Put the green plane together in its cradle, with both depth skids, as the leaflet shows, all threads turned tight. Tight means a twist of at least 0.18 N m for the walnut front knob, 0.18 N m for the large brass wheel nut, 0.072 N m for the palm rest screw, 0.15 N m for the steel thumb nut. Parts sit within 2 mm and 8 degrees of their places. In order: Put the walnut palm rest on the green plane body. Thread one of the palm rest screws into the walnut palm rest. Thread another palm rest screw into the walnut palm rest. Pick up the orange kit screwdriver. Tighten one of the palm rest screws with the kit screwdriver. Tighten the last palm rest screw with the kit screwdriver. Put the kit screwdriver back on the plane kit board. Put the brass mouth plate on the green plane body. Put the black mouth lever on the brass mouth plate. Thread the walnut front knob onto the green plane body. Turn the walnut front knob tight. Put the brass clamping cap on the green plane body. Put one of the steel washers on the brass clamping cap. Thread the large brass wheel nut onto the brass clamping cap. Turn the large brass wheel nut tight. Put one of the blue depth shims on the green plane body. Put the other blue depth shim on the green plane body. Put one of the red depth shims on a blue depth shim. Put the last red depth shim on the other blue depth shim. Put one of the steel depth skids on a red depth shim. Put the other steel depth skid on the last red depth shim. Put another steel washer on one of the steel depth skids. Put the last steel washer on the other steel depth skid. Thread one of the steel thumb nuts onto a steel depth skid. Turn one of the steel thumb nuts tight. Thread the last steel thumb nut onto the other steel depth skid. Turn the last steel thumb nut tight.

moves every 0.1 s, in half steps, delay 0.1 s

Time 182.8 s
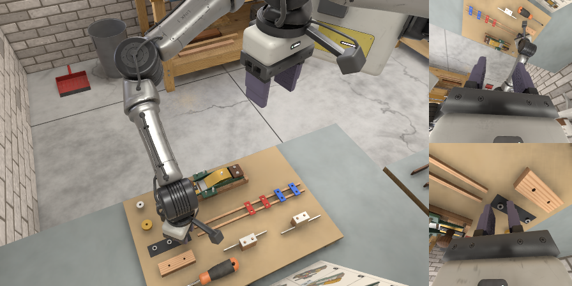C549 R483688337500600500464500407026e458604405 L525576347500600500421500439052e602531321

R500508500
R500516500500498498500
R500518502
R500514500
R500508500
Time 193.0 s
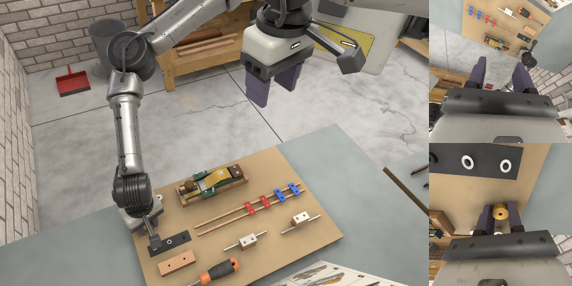C549 R457692345500600500423501437028e452607416 L525576347500600500421500439052e602531321

R502476500500482500500
R504462502500462500500
R515446509500432500500e477458514
R529436520500408500500e473452518
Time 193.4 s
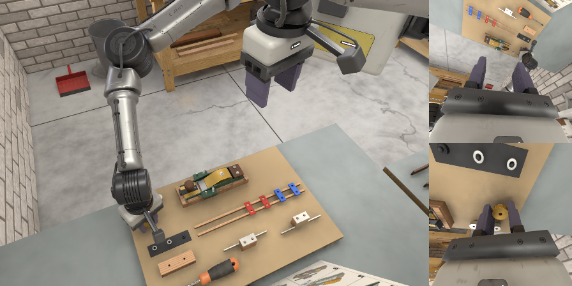C549 R458686345500600500438500422028e448601418 L525576347500600500421500439052e602531321

R546444534500396500500e474460522
R561458543500394498500e478466524
R572476550502394498500e485474517
R576486552502394500500
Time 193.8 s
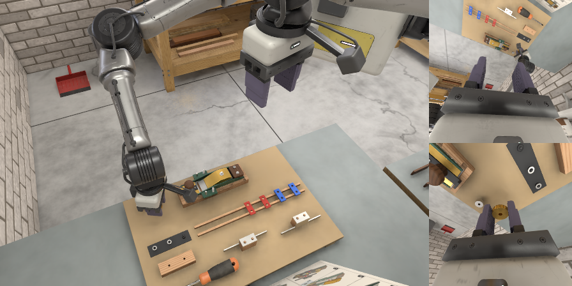C549 R471674354500600500521500402028e444593423 L525576347500600500421500439052e602531321

R578494554500394500500
R578496554500394500500
R576496554502394500500e501486492
R576496552502394500500e503484486
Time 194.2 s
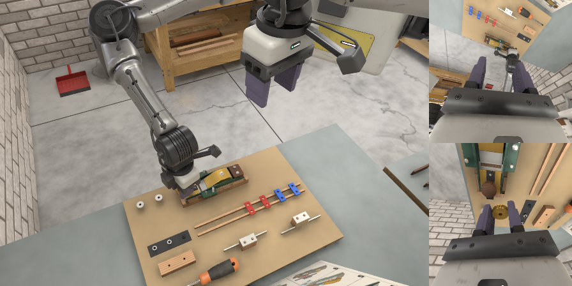C549 R488673366499600500585501447028e443591424 L525576347500600500421500439052e602531321

R574498552502394498500e505486482
R570502549500394498500
R561506543500394500500
R553512536500398500500
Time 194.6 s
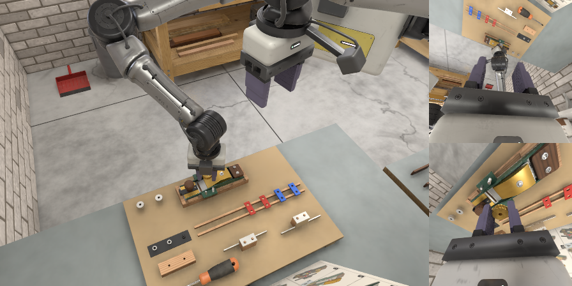C549 R503673377499600500597501525028e445589419 L525576347500600500421500439052e602531321

R536516523502420500500
R519518513502448500500
R506512504500474500500
hold
